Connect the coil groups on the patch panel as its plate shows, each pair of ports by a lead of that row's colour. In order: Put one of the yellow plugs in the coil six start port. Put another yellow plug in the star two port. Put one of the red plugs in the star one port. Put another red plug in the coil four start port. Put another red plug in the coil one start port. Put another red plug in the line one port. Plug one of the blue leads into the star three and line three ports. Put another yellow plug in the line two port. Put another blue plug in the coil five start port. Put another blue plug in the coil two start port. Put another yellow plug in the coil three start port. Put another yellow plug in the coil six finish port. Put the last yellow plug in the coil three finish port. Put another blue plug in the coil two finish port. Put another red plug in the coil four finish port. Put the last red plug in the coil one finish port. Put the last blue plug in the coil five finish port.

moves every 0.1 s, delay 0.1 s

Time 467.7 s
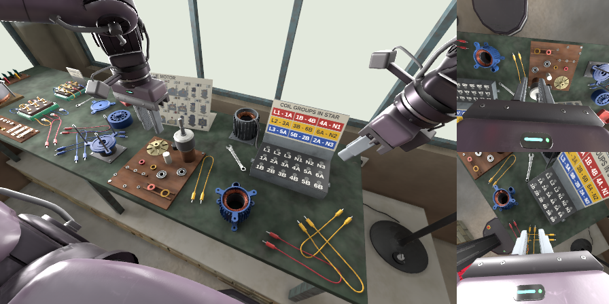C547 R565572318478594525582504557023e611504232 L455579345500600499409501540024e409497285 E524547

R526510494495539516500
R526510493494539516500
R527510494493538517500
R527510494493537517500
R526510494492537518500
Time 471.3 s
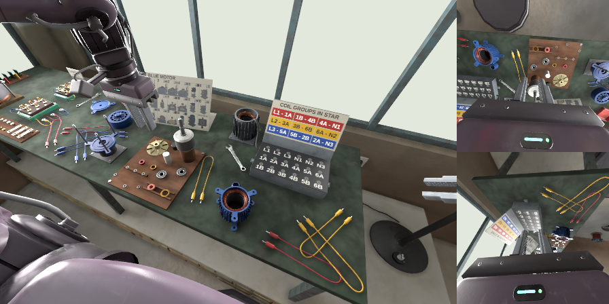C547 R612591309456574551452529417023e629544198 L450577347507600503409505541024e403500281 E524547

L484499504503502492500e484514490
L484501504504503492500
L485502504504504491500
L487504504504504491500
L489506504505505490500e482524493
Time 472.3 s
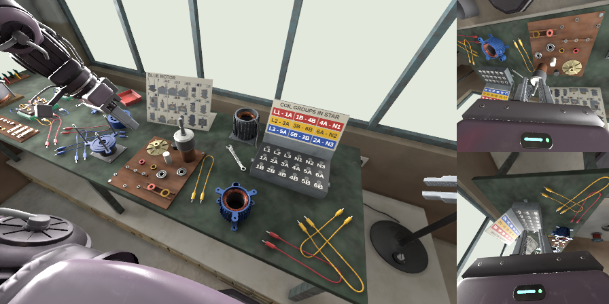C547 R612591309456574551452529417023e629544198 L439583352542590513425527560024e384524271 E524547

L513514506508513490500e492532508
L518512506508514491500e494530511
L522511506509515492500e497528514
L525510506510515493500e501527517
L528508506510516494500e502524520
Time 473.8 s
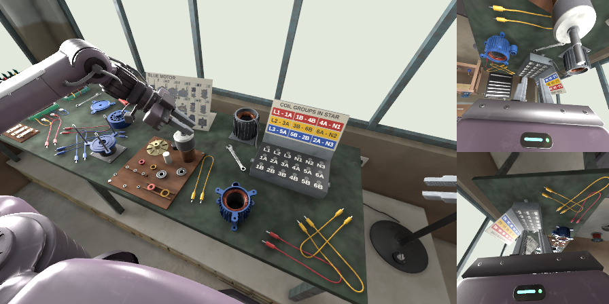C547 R612591309456574551452529417023e629544198 L477594362571570501505492600024e388552296 E524547

Re499500502 L512496503509509502500e508492512
L510498502508508502500e508492509
L508497502507507502500
L506497502506506502500
L504497501505505502500
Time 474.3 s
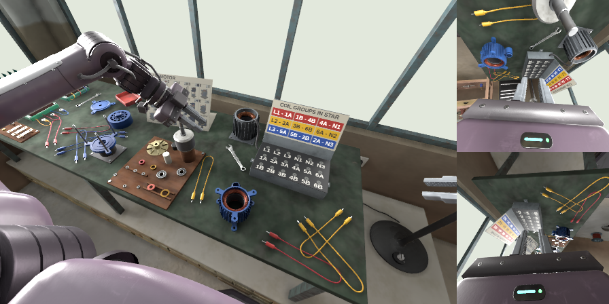C547 R612591308456574551452529417023e629544198 L483592364569573501523477594024e391547302 E524547

L502498501504503502500
L502498500503502501500
hold
hold
hold
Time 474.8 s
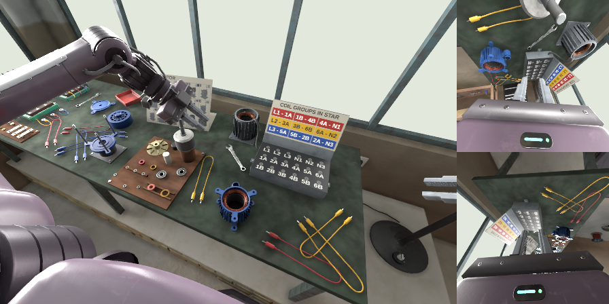C547 R612591309456574551452529417023e629544198 L485591365567574502529472591024e393546303 E524547

E494502
E474509
E445519
E424526
E422526
E444519
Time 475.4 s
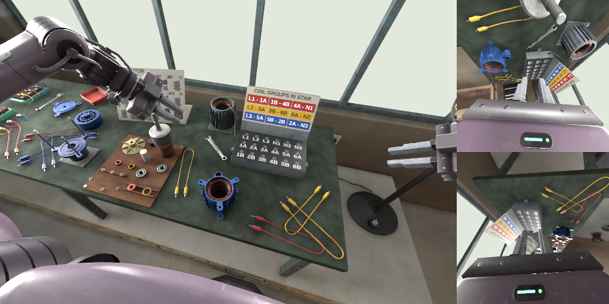C550 R596590328447574542468529410023e633543222 L461590360565574514512472595024e381545283 E513551

hold
hold
hold
hold
hold
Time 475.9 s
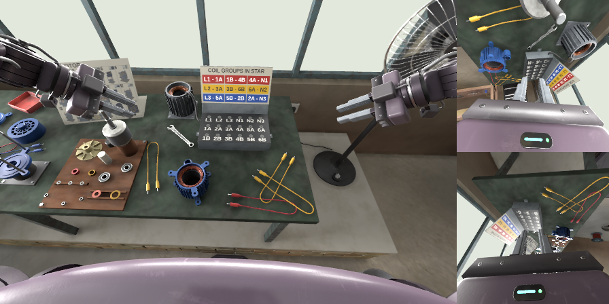C554 R576589345440574531486529405023e633542249 L437589351562574526493472596024e374544259 E502555

hold
R495503497505494497500
R490508495512487494500
R484514493519479492500
R480517491524474489500
R478518491526472488500
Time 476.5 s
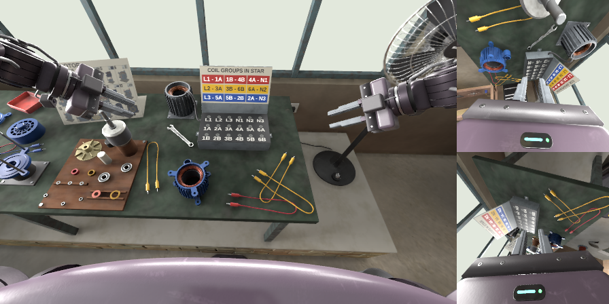C554 R571594343440573532512548413023e633543247 L437589351562574526493472596024e374544259 E502555

R478519491527472488500
R478519491527472487500
R478519491527472487500
R478519491527473487500
R479519491527473486500
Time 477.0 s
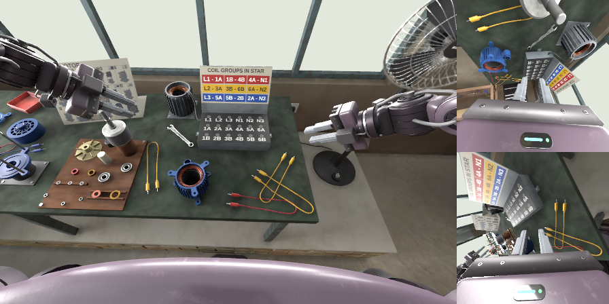C554 R558605339439570536562571466023e633546246 L437589351562574526493472596024e374544259 E502555

R479518491527473486500
R478519491527473486500
R479522491527474485500
R479524491527474485500
R479528491526474485500
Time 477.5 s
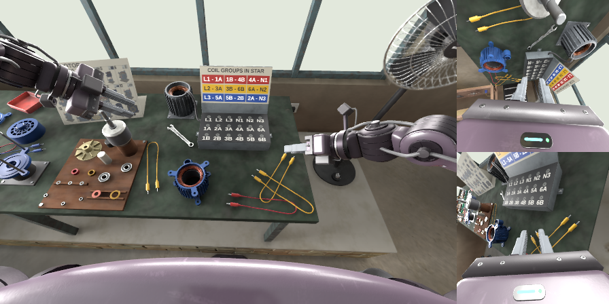C554 R546616335439568541579550536023e633548248 L437589351562574526493472596024e374544259 E502555

R480531491526475485500e497507518
R482535492524478486500e496513518 Le501495501
R485535493521481488500 L500499499
R490528495515486492500
R495518497509492495500
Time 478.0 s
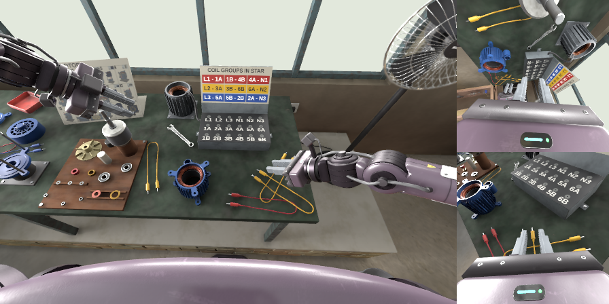C554 R536635331438565544560504580023e631553259 L437589351562574526493472596024e374543259 E502555

R497508498
R500502498501499499500
hold
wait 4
R501500500
hold
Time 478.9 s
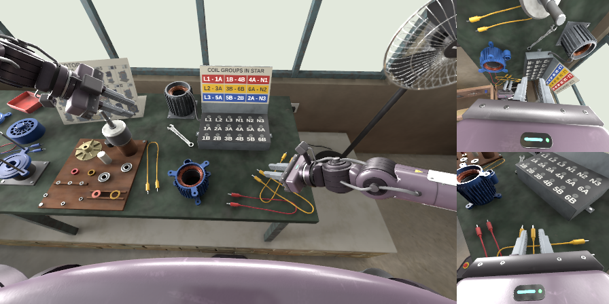C554 R535638331438565544558500582023e630554260 L437589351562574526493472596024e374543259 E502555

hold
hold
R497504500500501501500
R495510502501502501500e497510507
R494514503501502500500
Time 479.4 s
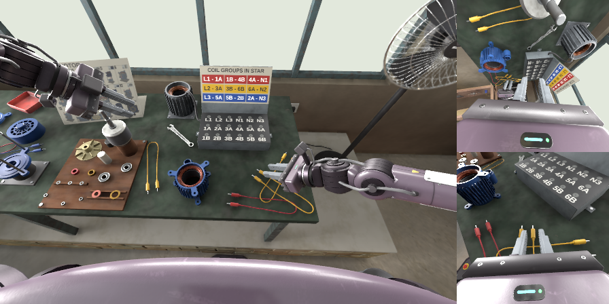C554 R535639331438565545559500581023e630554261 L437589351562574526493472596024e374543259 E502555

R494515502500502500500
R496512501
R499508499
R500503500
hold
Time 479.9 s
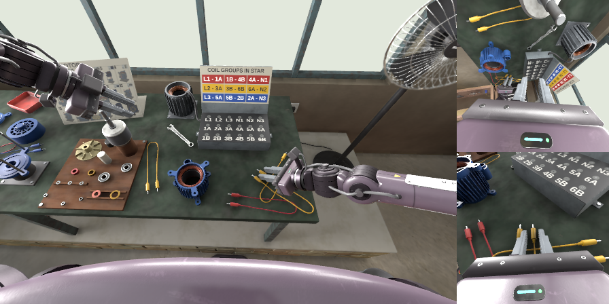C554 R533645332439564546560500580023e628558265 L437589351562574526493472596024e374543259 E502555

R501502499500500500500
R501502499500500500477
hold
hold
hold
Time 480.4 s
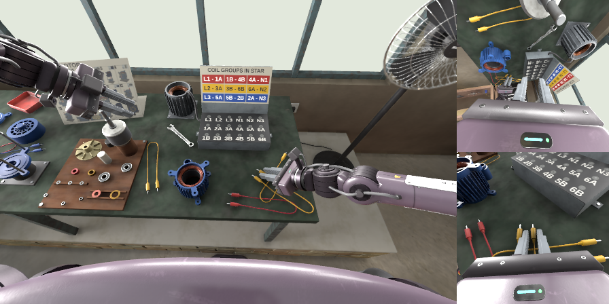C554 R533645332438564547560500580010e628558265 L437589351562574526493472596024e374543259 E502555

hold
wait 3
R500494500498501501500
R500484500496503502500
R501467499490508506500
R502455498484514510500
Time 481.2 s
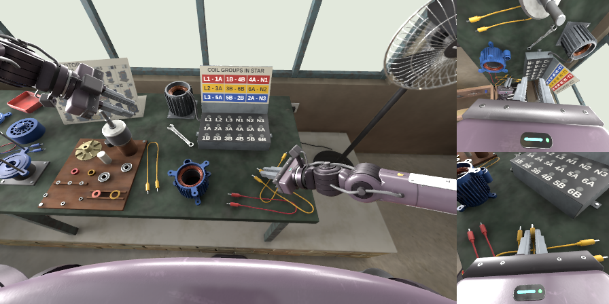C554 R533642332439564546562503578009e629557263 L437589351562574526493472596024e374543259 E502555

R503450499479518512500
R503451499476521514500
R504453499473523515500
R504455500472524515500
R504456500472525514500e500487499
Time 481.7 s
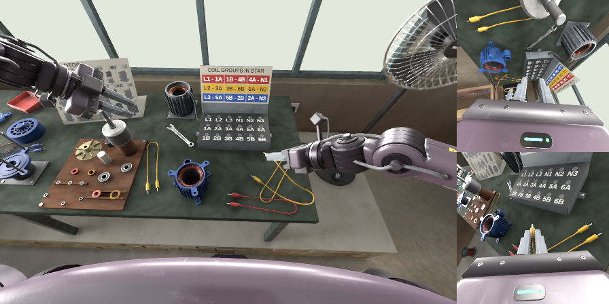C554 R534617332438567541578545543009e632551255 L437589351562574526493472596024e374543259 E502555

R504456499472525514500e499488501
R504456499472525513500e499488503
R504457499472526513500
R504455500473526512500
R504453500473525511500
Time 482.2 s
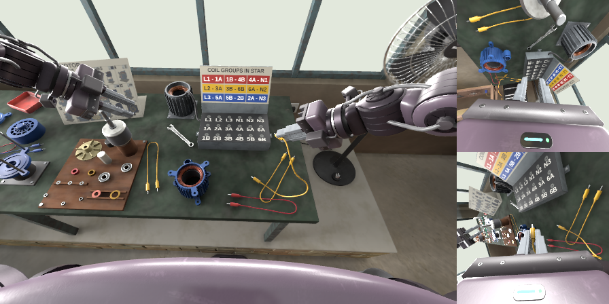C554 R536593332439571534567570475009e632545254 L437589351562574526493472596024e374543259 E502555

R503450499476523510500
R502447499480520508500
R502448499485514506500e493480511
R501452499490509504500
R501460499495505502500
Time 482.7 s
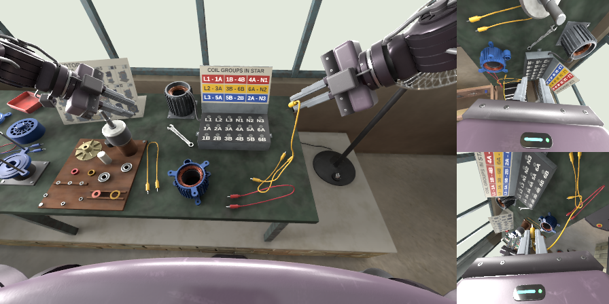C554 R538566332439574528536558427009e629537259 L437589351562574526493472596024e374543259 E502555

R501469499
R501478499
R500487499
R500494499
hold
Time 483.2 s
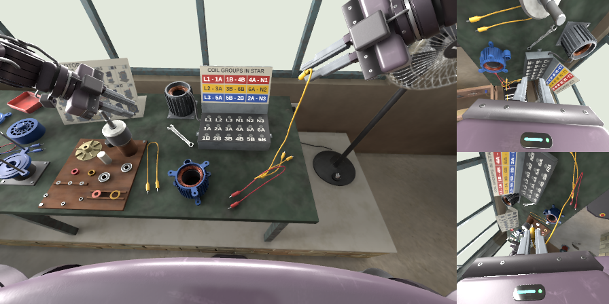C554 R538551332439574528532555423009e627531262 L437589351562574526493472596024e374543259 E502555

hold
hold
hold
hold
hold
